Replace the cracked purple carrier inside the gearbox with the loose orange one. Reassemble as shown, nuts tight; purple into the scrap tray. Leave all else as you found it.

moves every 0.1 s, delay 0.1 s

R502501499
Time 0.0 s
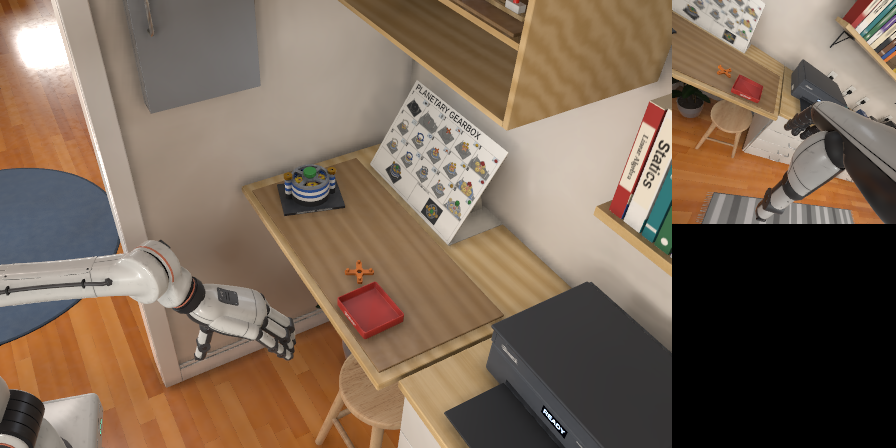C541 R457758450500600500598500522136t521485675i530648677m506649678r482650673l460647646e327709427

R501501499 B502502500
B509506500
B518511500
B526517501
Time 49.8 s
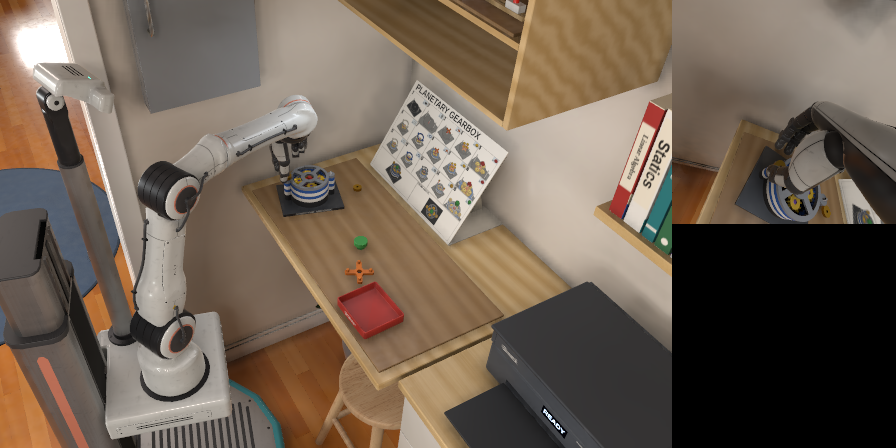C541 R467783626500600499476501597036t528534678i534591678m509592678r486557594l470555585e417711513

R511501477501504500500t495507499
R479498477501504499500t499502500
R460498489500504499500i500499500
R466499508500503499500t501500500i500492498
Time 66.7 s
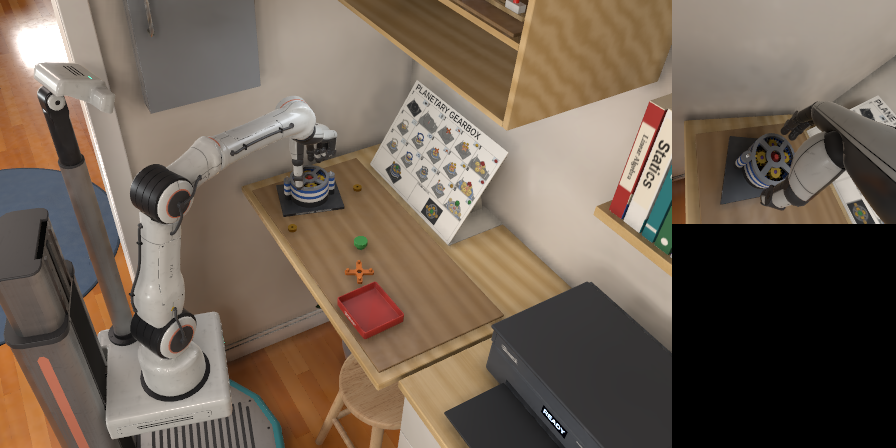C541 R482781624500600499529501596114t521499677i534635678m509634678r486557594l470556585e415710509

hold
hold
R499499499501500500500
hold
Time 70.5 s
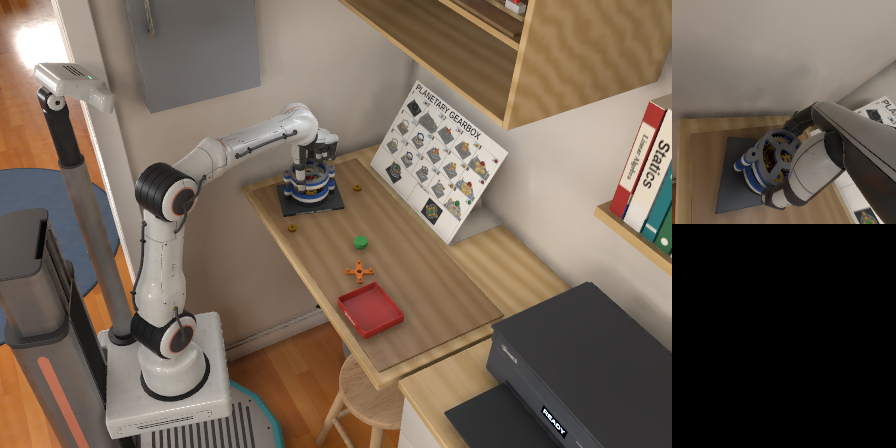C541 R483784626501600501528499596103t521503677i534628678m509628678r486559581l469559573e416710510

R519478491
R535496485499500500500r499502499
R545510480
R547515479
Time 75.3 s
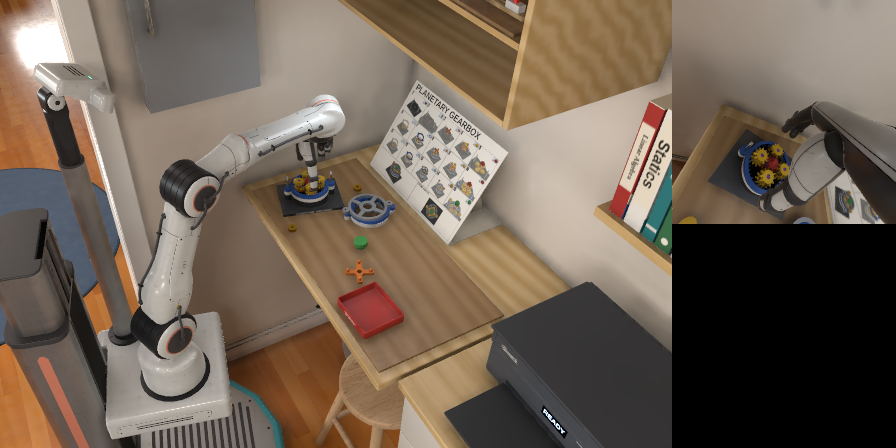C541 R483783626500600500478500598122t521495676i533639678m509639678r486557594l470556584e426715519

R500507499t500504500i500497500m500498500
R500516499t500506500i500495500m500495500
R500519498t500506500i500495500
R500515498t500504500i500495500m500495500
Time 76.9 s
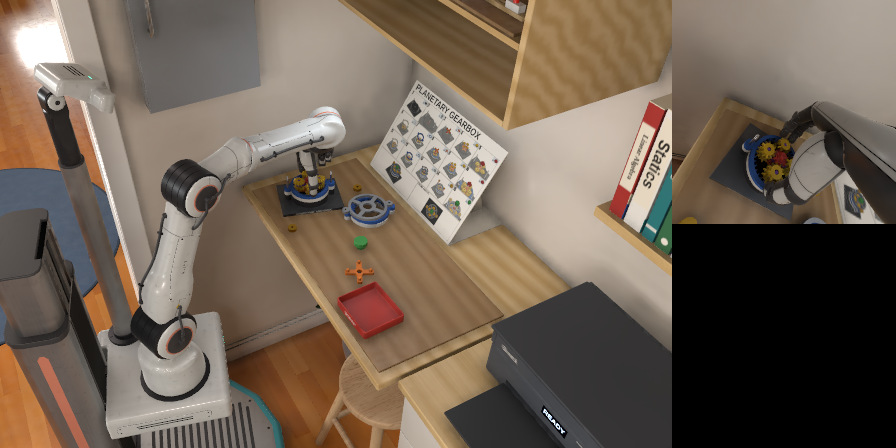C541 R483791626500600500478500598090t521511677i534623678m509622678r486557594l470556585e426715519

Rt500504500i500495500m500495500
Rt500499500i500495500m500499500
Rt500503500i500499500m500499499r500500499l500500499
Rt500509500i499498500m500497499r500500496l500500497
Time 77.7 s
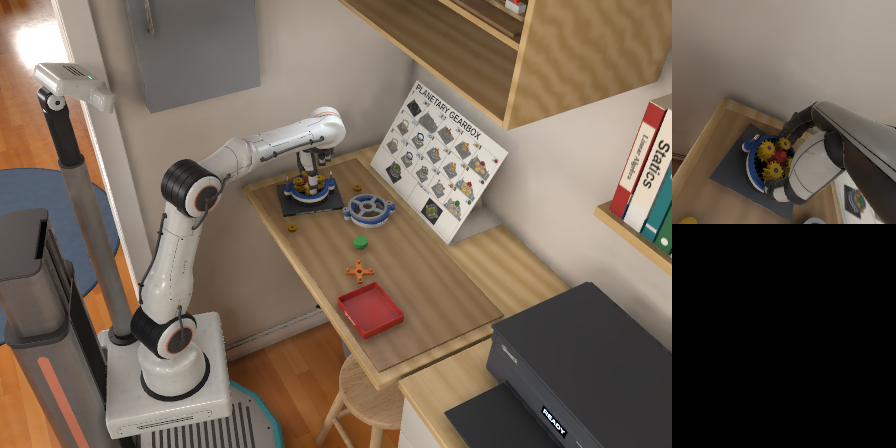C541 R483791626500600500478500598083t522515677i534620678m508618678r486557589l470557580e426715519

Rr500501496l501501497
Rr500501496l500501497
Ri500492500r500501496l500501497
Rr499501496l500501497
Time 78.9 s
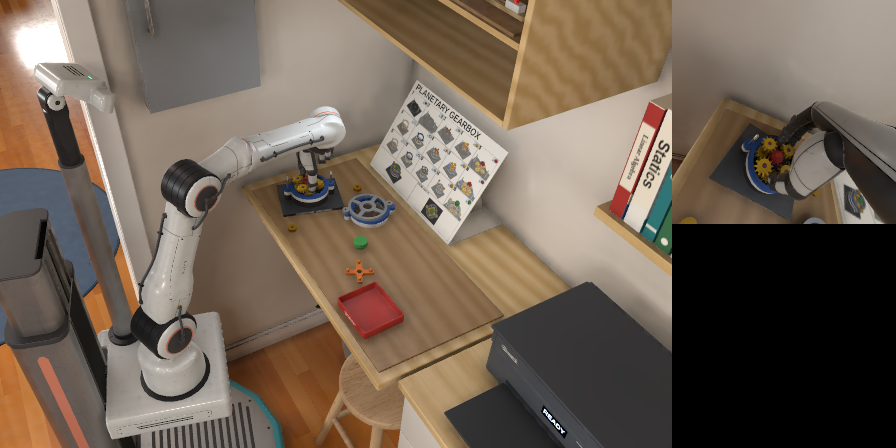C541 R483791626500600500478500598055t522529676i533602678m508609678r486561580l469559572e426715519

Ri500496499
hold
hold
hold
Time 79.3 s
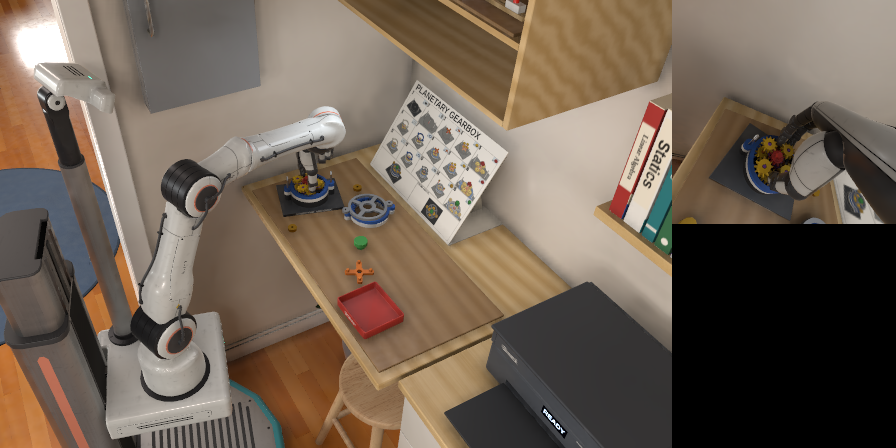C541 R483791626500600500478500598054t521529677i533600677m509609679r486561580l469559572e426715519

Ri500498500
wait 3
Rm499487497l500501500
hold
Rt501514498
hold
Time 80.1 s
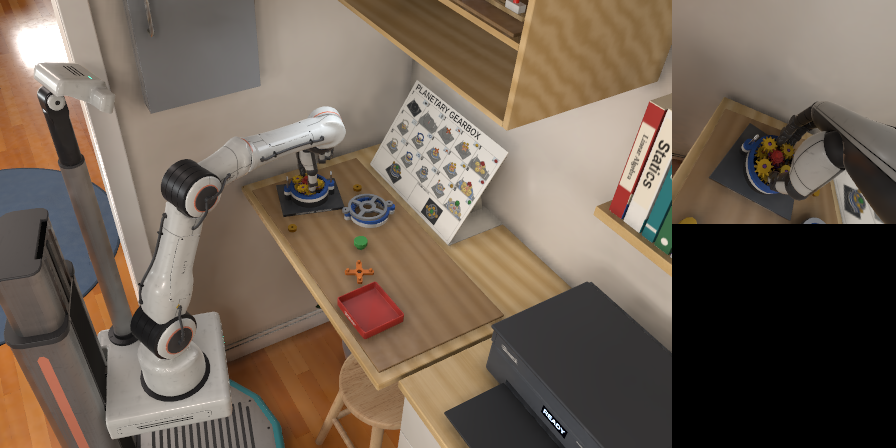C541 R483791626500600500478500598054t521529677i534601678m508609679r486561579l468560572e426715519

Rl500499500
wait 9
Rl501500500
hold
hold
hold
R499491498l501500500
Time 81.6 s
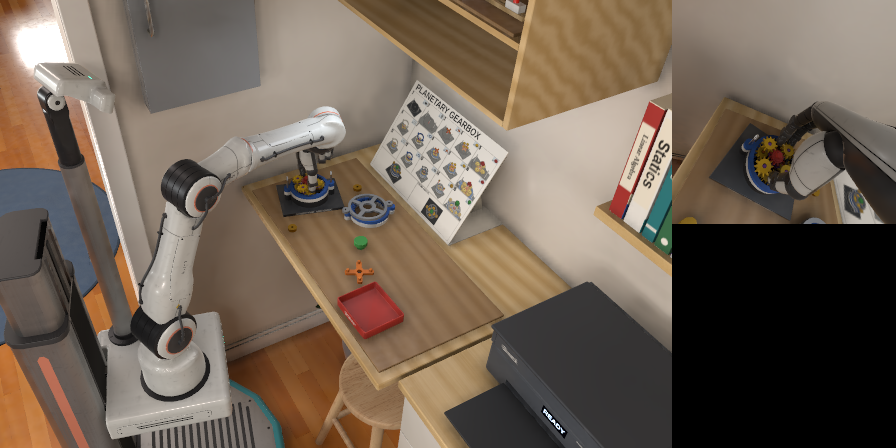C541 R483791626500600500478500598054t522529677i534601678m508609679r486561579l468559572e426715519

R500483496
R503481486500502500500m501488497
R506486474500504500500
R509497461500506500500
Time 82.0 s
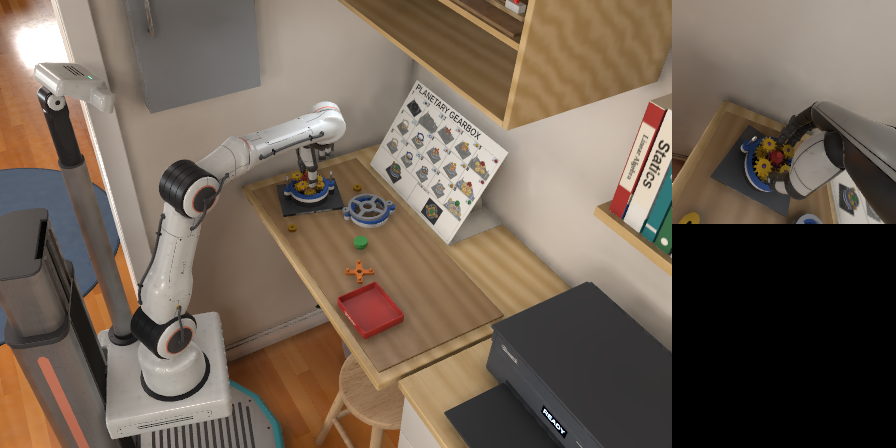C541 R484786624500600500479500598054t522529677i534601678m508608679r486561580l469559572e425714517

R511507453500507500500
R513514450500507500500l500501500
R512516451499507500500l500501500
R511519452498507501500m500488497l499500500
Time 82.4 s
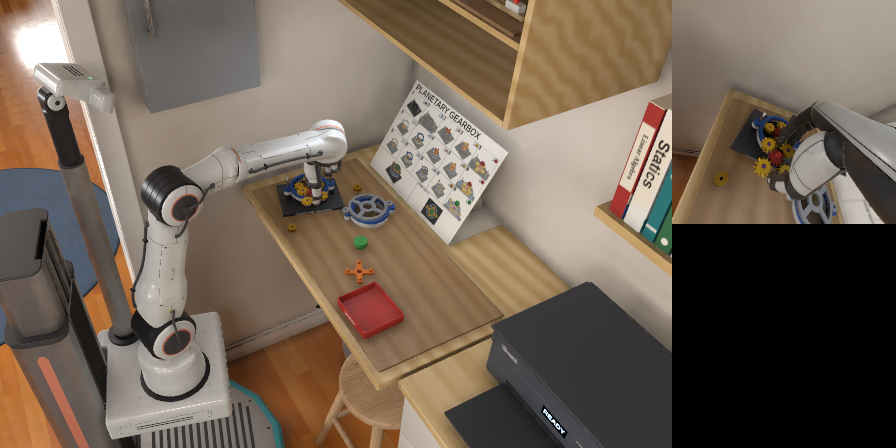C541 R489788605500600501489499599054t522529677i534601678m509608678r486561580l469559572e418710507

R510522456499506500500l500499500
R509524465499505500500
R506523476498504500500l501500500
R503519488
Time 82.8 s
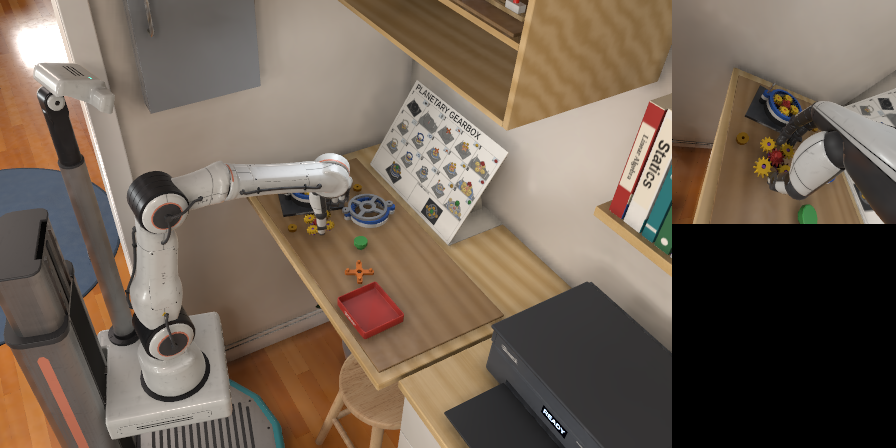C541 R493798586499600501499499600054t522528677i534601678m509608678r486561579l468559572e413709500

R500514496
R500508499
hold
hold
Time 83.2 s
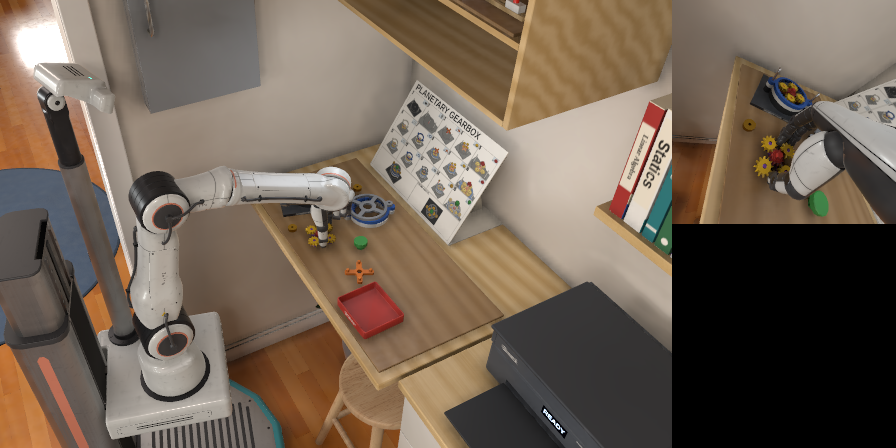C541 R494804583499600500501500600054t522529677i534600678m509608678r486561579l468559572e414709501

Rt499514498
hold
hold
hold
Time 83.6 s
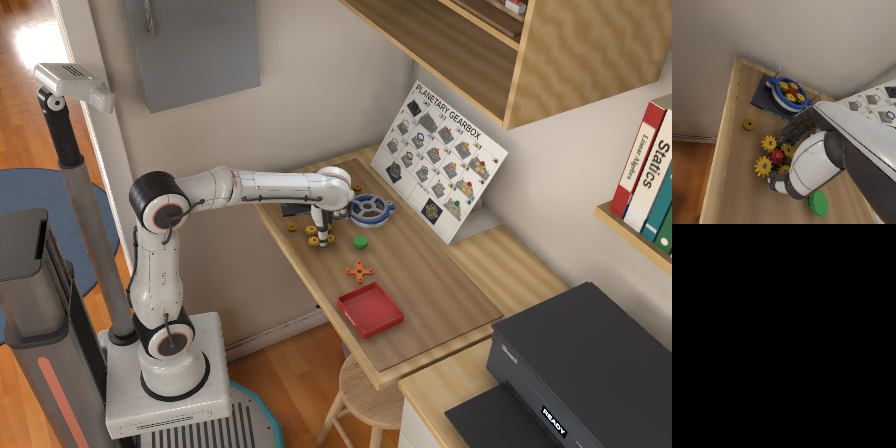C541 R494804583500600499501501600054t522529677i534600678m509607678r486561579l468559572e414709501

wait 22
Ri499499500l501500500
Rm500488497
hold
hold
hold
hold
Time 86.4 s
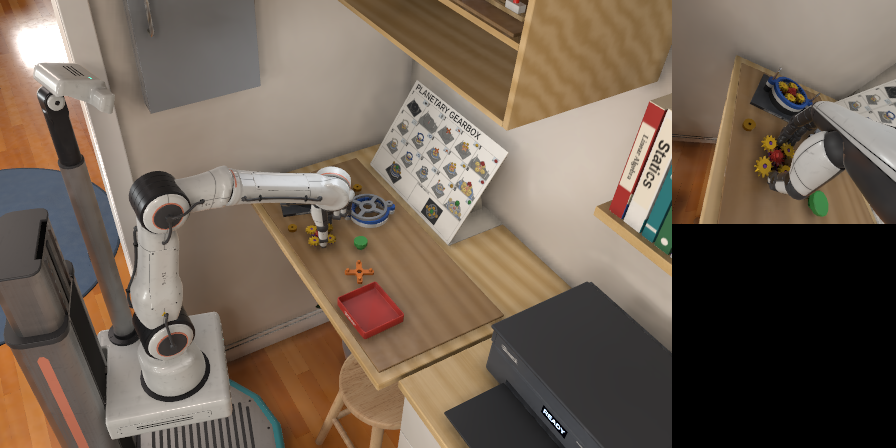C541 R494804583500600499501501600054t522529677i533601678m509607678r486561580l468559572e414709501

hold
Rt500514497i500495499m499487497
Rt500507499i500498500m500493499l499500500
Rt500499500i500501500m501500500l500500501
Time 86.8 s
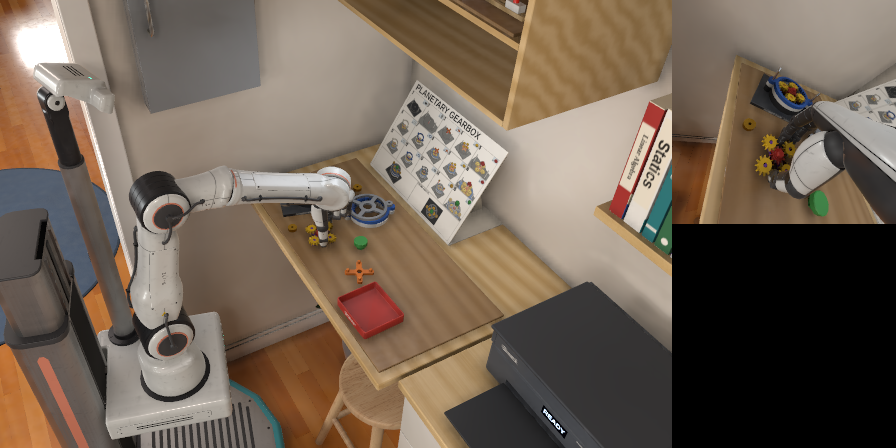C541 R494804583500600499501501600049t522531677i533599677m509605678r486561580l468559572e414709501

Ri500503500m500501500l501500500
Rt500499500i500504500m500502500l501500500
Rt500499500i500504500m500503500
Rt500498500i500504500m500503500
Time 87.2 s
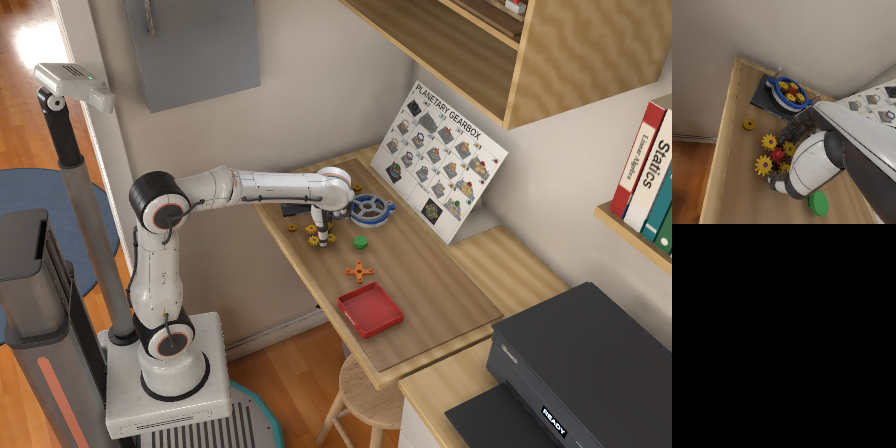C541 R494804583500600499501501600053t522529677i533601677m509607678r486561580l468559572e414709501

Rt500490500i500510501m500510500r500497504l501498503
Rt499486500i500512501m500513500r500498504l501498504
Rt499490500m500513500r500497509l501497508
Rt500497500i501507500m500506500r500499506l501499505
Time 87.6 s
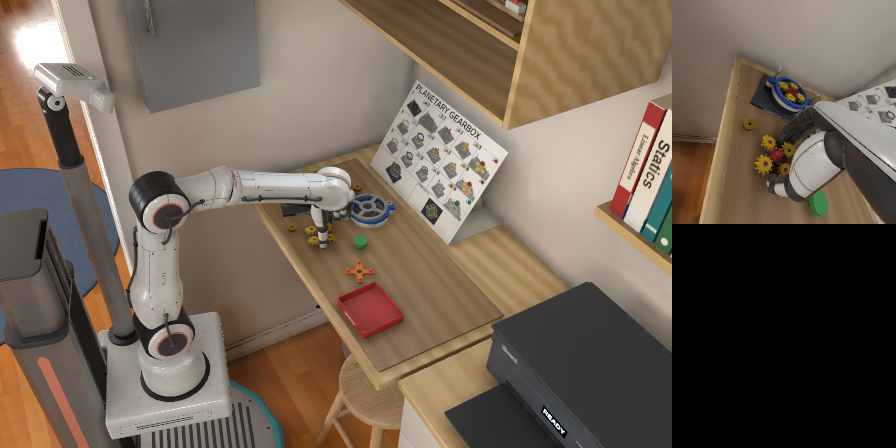C541 R494804583500600499501501600071t522520677i533610678m509616678r486559583l469558575e414709501

Ri501505500m500498500
Rt500501500m500494500r500500503l501500502
Ri500502499m500494500r500500503l500500502
Ri500500499m500495500r500500503l500500502
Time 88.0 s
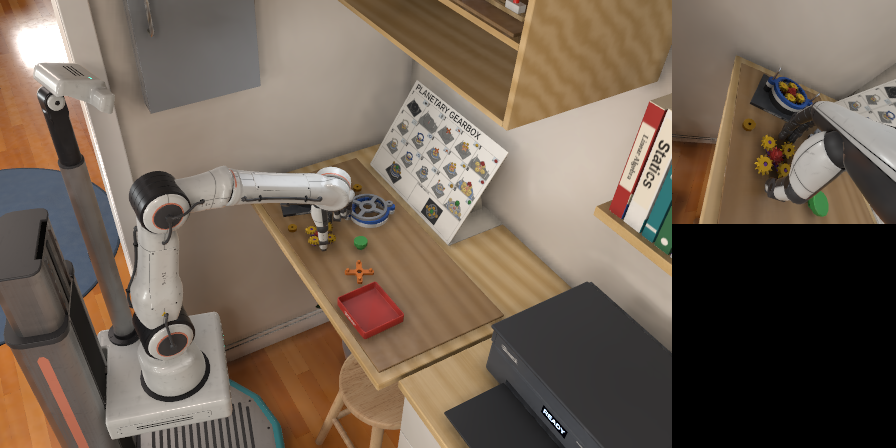C541 R494804583500600499501501600079t522517677i534617678m509619678r486558589l469556580e414709501

Ri500499500m500496500r500500503l500500503
Ri500498501r500499502
Rr500499502
Rt500494500i500505500m500505500l501499501
Rt500489500i500511500m500512500
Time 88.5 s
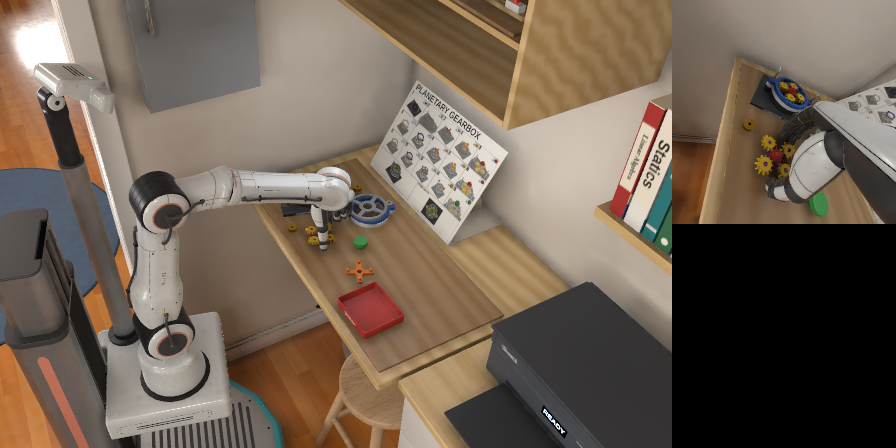C541 R494804583500600499501501600076t521517677i534616678m509614678r486557594l469556584e414709501

Ri500513499m500512500
Ri500507500m500510500
Ri500501500m500506500
Ri500498500m500505500
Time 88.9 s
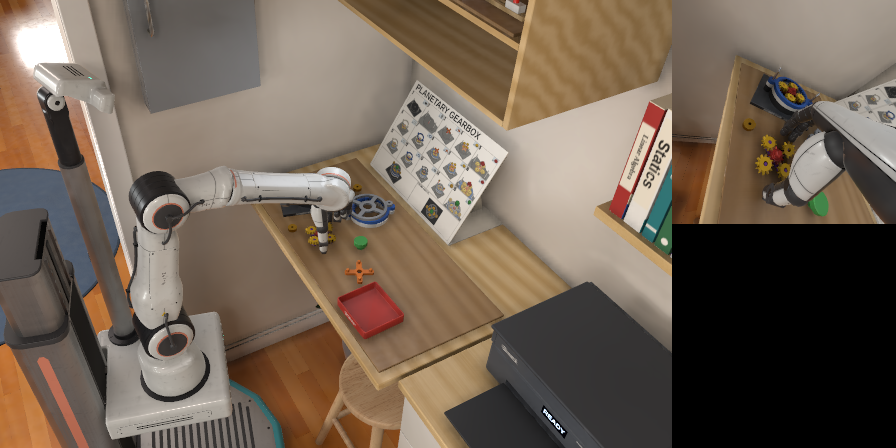C541 R494804583500600499501501600099t521507677i534629678m509626678r486557594l470555585e414709501

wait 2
R499499499m500501500
Rm500500501
Rm500498500
R500498499m500497500
R500491499
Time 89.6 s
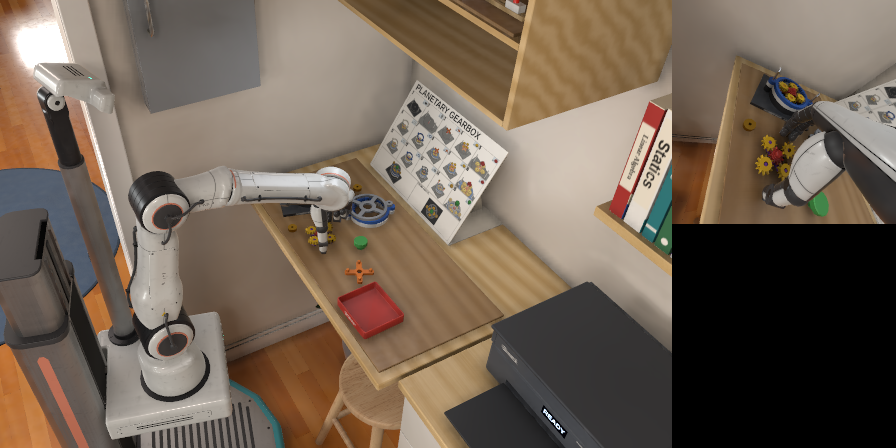C541 R494804583500600499501501600100t521506677i534626678m509629678r486557594l470555585e414709501

R501483498
R504477492
R508475486501500500500
R509482485
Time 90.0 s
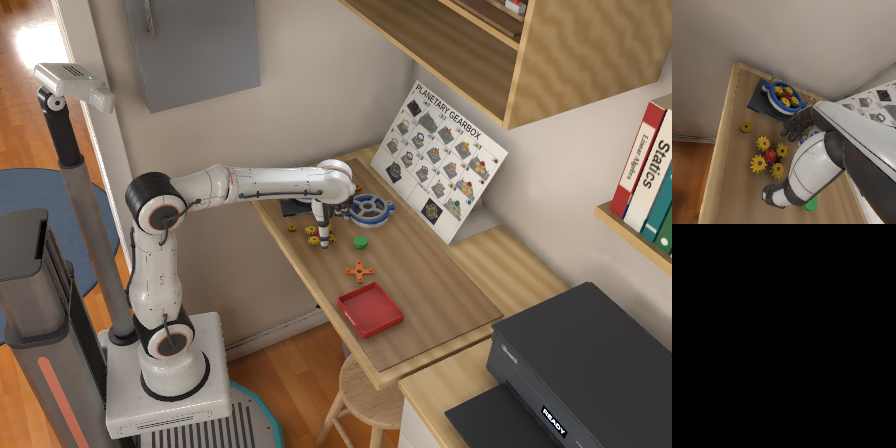C541 R495797581500600500501500600099t521506677i534626678m509627678r486557594l470555585e413709500

R508491487500500500500
R504498493
R502499497
hold
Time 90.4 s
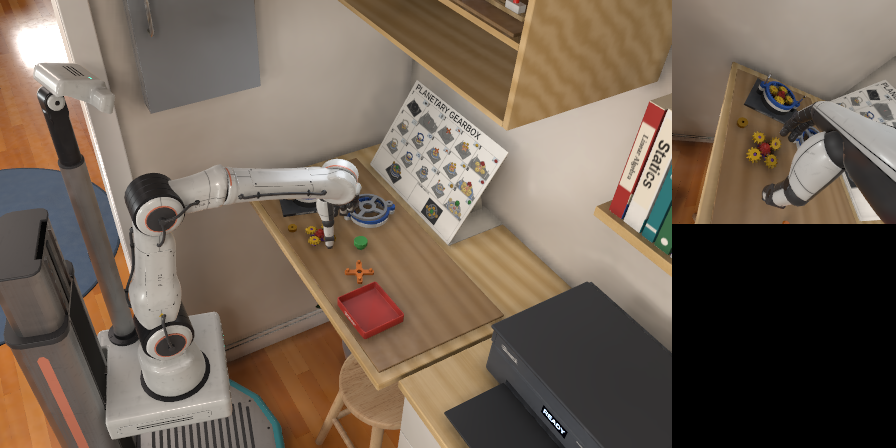C541 R498793577500600500501500600099t521506677i534626678m509627678r486557594l470555585e412709499

hold
hold
Rt500498500i498504501m499492498
Rt500491501i495511501m498469487
Rt500484500i491513500m499442457
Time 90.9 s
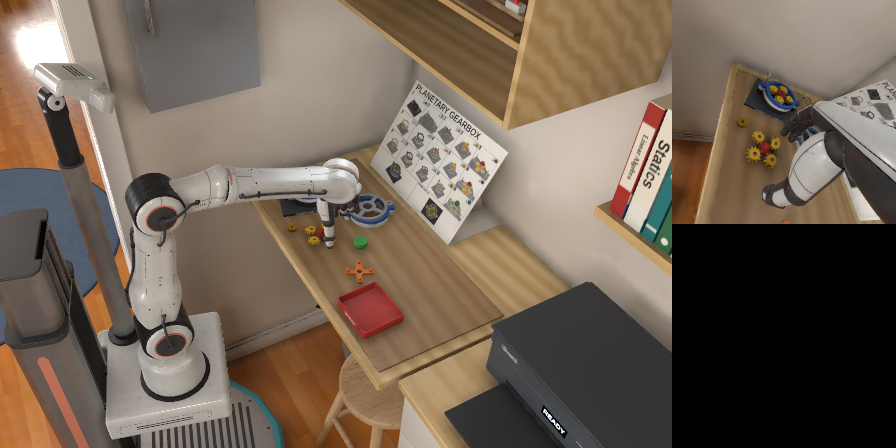C541 R498793577500600500501500600099t521505677i533629679m508622676r486557594l470555585e413709499

Rt500482498i491516497m501447437
Rt500487498i493511498m502471445
hold
hold
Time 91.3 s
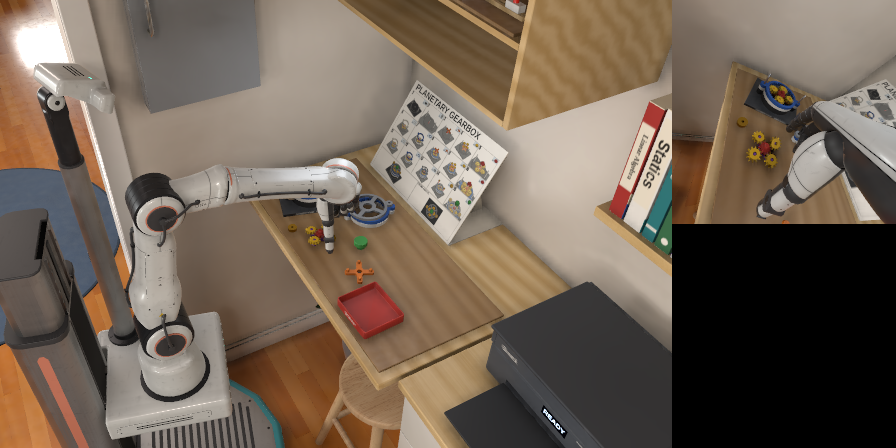C541 R498793577500600500501500600098t521486675i522648676m509562610r486557594l470555585e413709499

hold
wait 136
R501499497500503500500t500509502i499490502
R503500495500507500500t500515502i499484502
R504500492500512500500t500517501i500483501
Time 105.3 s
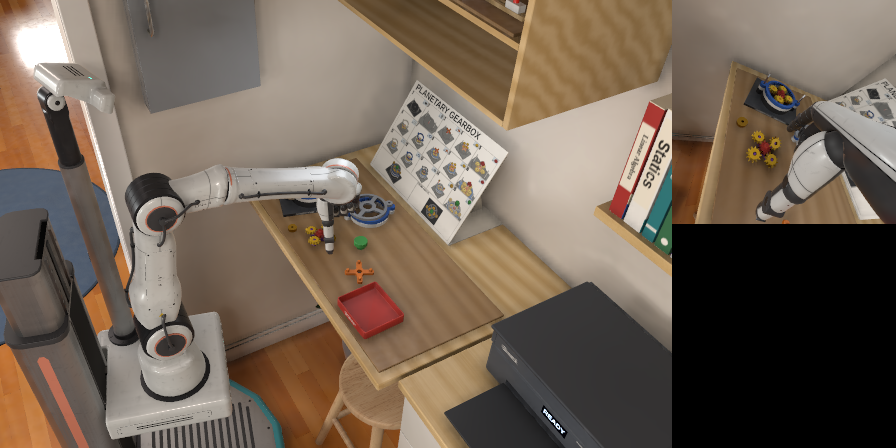C541 R499793577500600500502500600097t521486675i522646677m508562606r486557594l470555585e412709499

R505500490500515500500t500512500i500488500
R507499488500516499500t500510500i500489500
R507500488500517499500t500512500i500487500
R507500488500518500500t500513500
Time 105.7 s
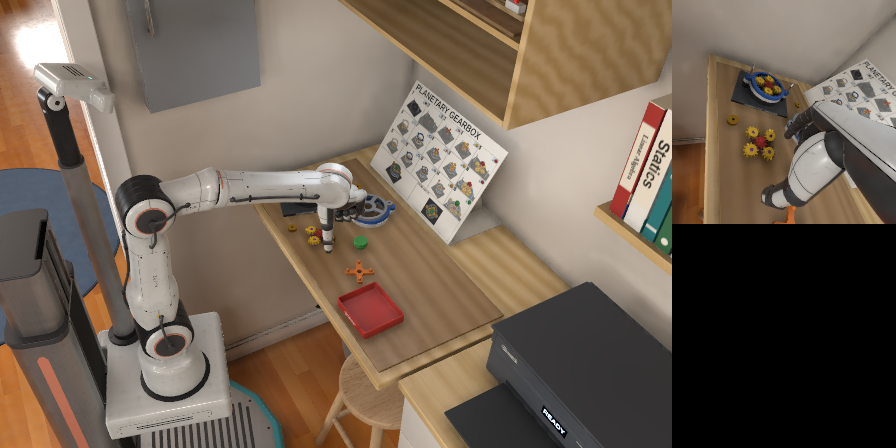C541 R501793573500600500523500597068t521504677i521626678m508562606r486557594l470555585e408708496

R507500488500517500500i500495500
R507500488500517499500t500503500i500498500
R507499489499517499500i500497500m500500499
R507500489499517499500t501508500i501489500m501500496r500501497l500501498
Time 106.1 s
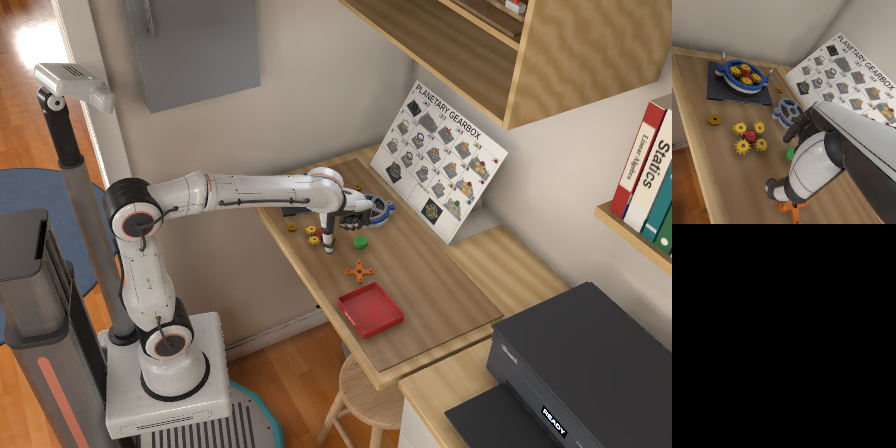C541 R505794568499600500549500587051t521516677i521616678m508562606r486557594l470555585e402708494

R507500488500517499500t500502500i500498500m500500499r500500499l500501500
R506500488500517499500i500503500m500500501r500500501
R507500489499517499500t499497500r500500502
R507501489499517499500
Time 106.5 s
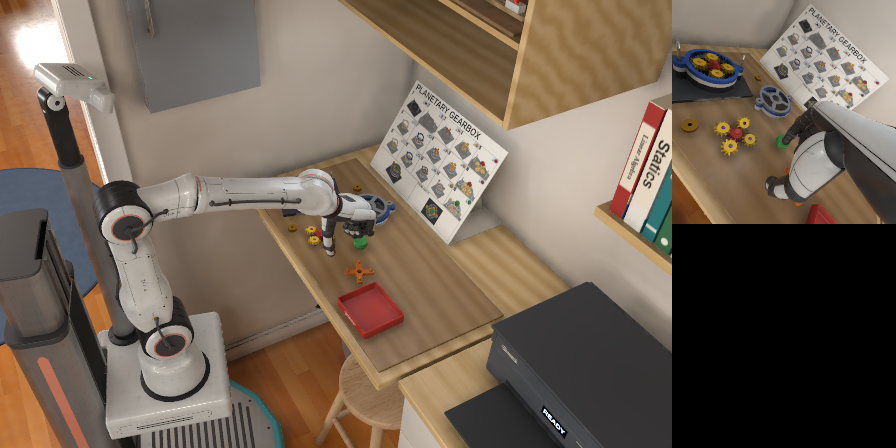C541 R508794563499600501570500571046t522519677i522612678m509562605r486557593l470556584e398708492

R507501489499517499500t500499500
R507500488499517500500l501499500
R507500488499517500500
R507501489499518499500
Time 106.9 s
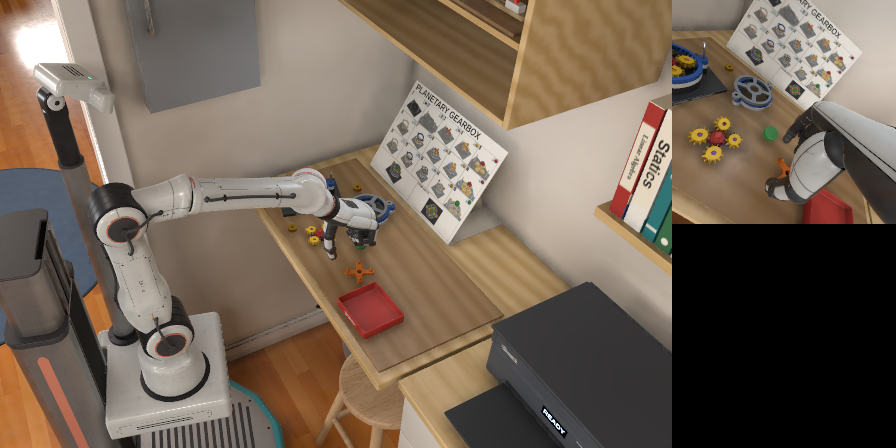C541 R511795558499600500586501550049t521518677i521615678m509562606r486557594l470556585e396708491

R507501489499517499500
R507501489499517500500
R507501489499517500500
R507501489499517499500
